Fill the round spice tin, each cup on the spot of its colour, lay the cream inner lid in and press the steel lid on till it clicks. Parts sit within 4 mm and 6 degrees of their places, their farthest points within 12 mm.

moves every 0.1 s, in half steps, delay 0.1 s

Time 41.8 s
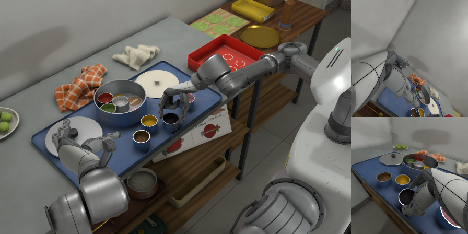C544 R500731484479587455409500542033t513516634i516583635m507547577r489543568e612705537 L454662402519530594598498481104t509510633i525388635m506387635r489387631e481721307

R496452502500482500500t502528494i503473493m500500497r500500497
R488436503500472500500t502524496i502477495m500500497r500500497
R478428506500466500500t502519497i501482497m500500497r500501497
R464428508500464500500t501515498i500485498m500500497r500501497
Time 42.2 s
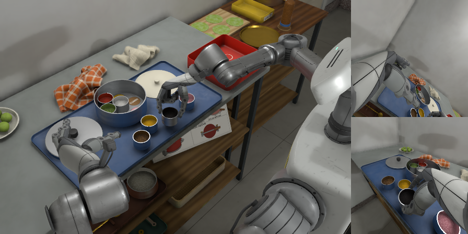C544 R499722484486587452404500529033t513516634i517583635m507547573r489543565e610696539 L454662402519530594598498481104t509510633i525388635m506387635r489387631e481721307

R449438508498464501500t501513498i500487498m500500497r500501497
R436454510498464501500t501512498i500488498m500500497r500501498
R428474511500464500500t501511499i501489499m500501497
R424486511501466502500t501512499i501488498r500502499
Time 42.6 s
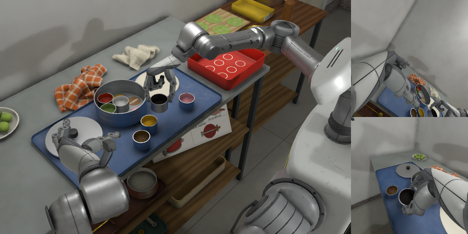C544 R488710486499586450400500502034t513515634i516584636m507547570r489545561e597684539 L454662402518530594598498481104t509510633i525388635m506387635r489387631e481721307

R421494510501466502500t502516498i502486498
R422498512501464502500t502517498i502485498
R424502511501466502500t502518498i502484498
R428504511503468501500t501518497i501484497
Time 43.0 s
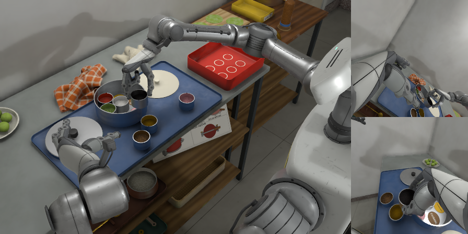C544 R469708489515586451404500471034t513516634i516583636m507548568r489547560e568682527 L454662402518530594598498481104t509510633i525388635m506387635r489387631e481721307

R444508508503474501500t501517498
R467514504501484502500t501516498
R486514504501492502500t501516498
R498508505t501516498i502484498
